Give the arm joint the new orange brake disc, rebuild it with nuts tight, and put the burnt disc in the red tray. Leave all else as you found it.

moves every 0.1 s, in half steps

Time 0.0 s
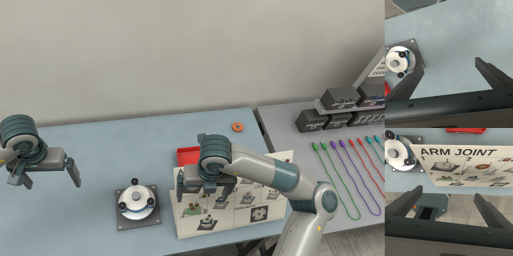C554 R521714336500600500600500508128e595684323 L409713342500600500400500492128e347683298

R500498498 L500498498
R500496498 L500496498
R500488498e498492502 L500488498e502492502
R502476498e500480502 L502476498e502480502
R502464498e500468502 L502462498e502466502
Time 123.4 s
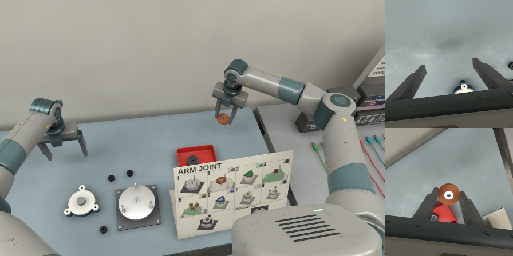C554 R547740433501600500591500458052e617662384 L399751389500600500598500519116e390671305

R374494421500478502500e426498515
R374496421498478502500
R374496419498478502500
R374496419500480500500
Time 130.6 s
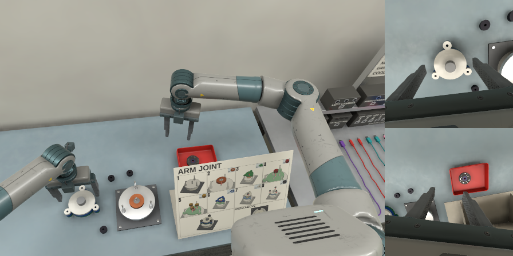C554 R504723401500600500599500486069e589654387 L416758351500600501598500519116e377673277

R639484551500520500500
R639484551500520500500
R636484548500518498500
R632486548500518498500
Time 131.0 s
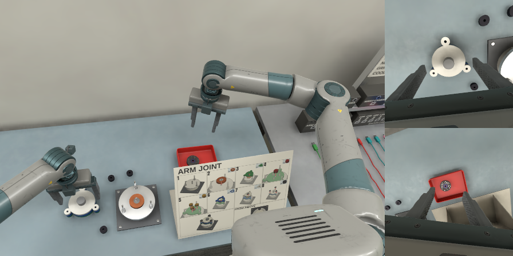C554 R528721410499600500597501474069e610652386 L416759350500600500598500519116e377673276

R615488541500516498500
R590490530500512500500
R558492518500508500500
R531496510
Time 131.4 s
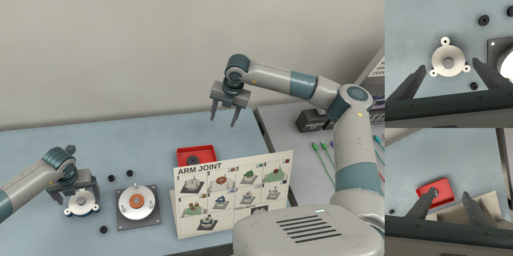C554 R544719416499600500594501467069e623652383 L417759350500600500598500519116e377673276

hold
hold
hold
hold
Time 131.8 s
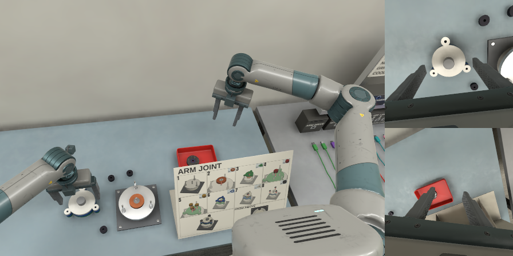C554 R546719417500600500594500466069e624652383 L416759350500600500598500519116e377673276

L502510498
L500526498
L500552498
L498568498
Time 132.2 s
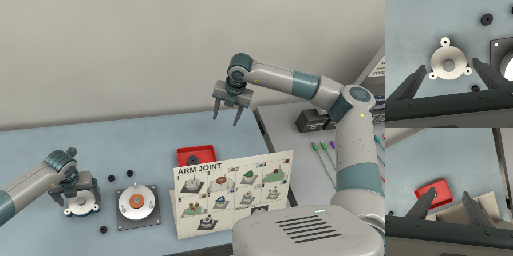C554 R546719417500600500594500466069e624652383 L416763350500600500598500519116e377675277

L500566498
L500550498e508520510
L502528498e505508509
hold
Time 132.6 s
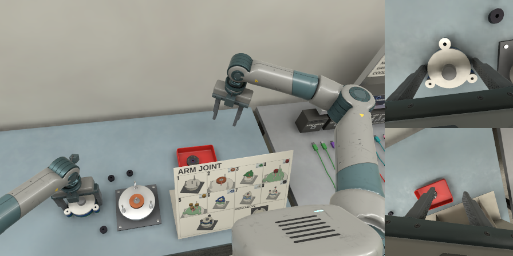C554 R546719417500600500594500466069e624652383 L416773350500600500598500519116e379679278

hold
hold
L500498498500500500460
L500498498500500500460
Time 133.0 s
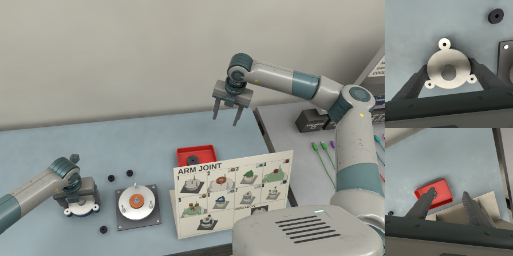C554 R546719417500600500594500466069e624652383 L416773350500600500598500519093e379679278

L500498498500500500460
L500498498500500500490
L500496498500500500490
L500482498500500500490
L502464498
L504428501
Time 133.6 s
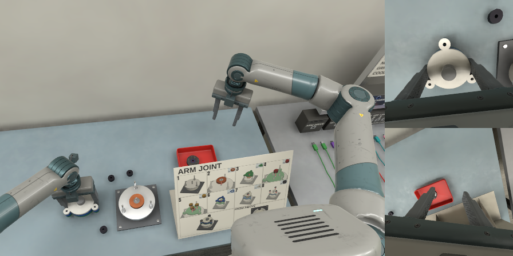C554 R545719417500600500594500466069e624652383 L416772349500600500598500519094e378678277

L510398500
R505496497500500500500 L524378500
L547378498
R502498498 L573398499
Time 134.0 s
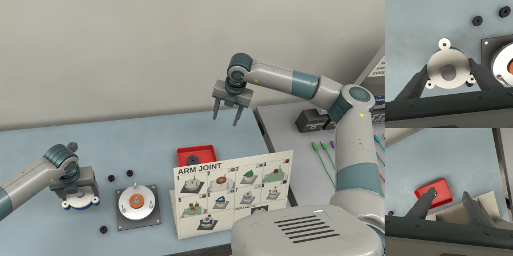C554 R546719417500600500594500466069e624652383 L419754349500600500598500519094e377672277

L598424499
L616452500e526500570
L626472500e536510582
L628486498e542516585
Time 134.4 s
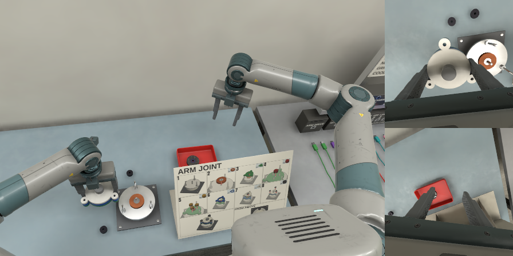C554 R545719417500600500594500466069e624652383 L440745350500600500598500519094e380671287

L629492496e549522588
L627494496e555522589
L618494497e558520585
L594494498
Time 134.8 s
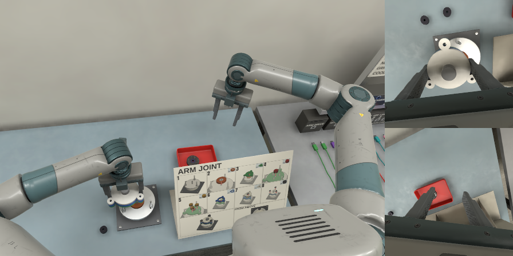C554 R546719417500600500594500466069e624652383 L461745350500600500598500519094e389675302

L567494498
L537496496
hold
hold
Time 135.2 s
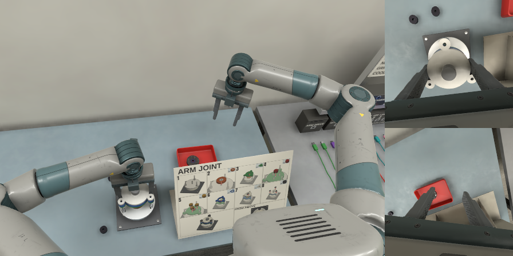C554 R546719417500600500594500466069e624652383 L467745350500600500598500519094e393677307

hold
hold
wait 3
L501498496
L501502496
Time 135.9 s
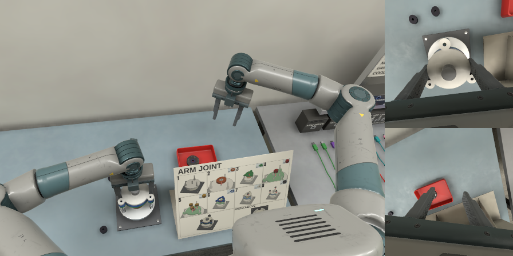C554 R546719417500600500594500466069e624652383 L467745349500600500598500519094e393677307

L501506496
L500508498
L502508498
L502508498
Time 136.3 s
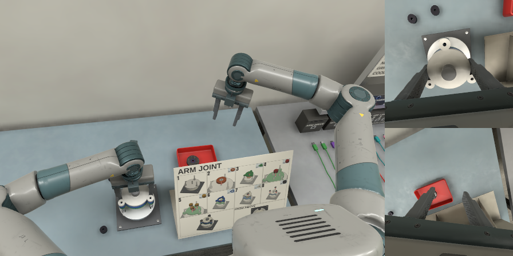C554 R546719417500600500594500466069e624652383 L467748349500600500598500519094e393678307

L502508498
L500508498
L500508498
L501508496
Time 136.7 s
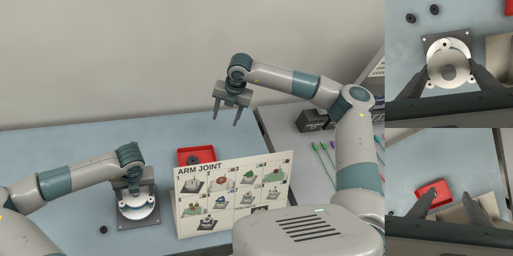C554 R546719417500600500594500466069e624652383 L467750349500600500598500519094e394680307

L501508496
L500510498
L500510498
L500508498
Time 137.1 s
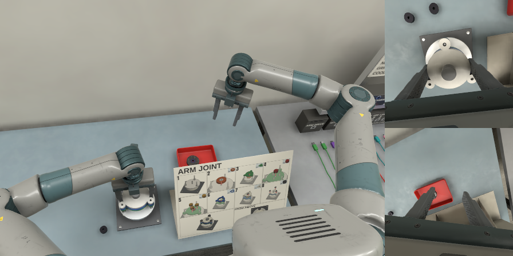C554 R546719417500600500594500466069e624652383 L467753349500600500598500519094e394681306

L500508498
L500508498
L502508498
L502508498
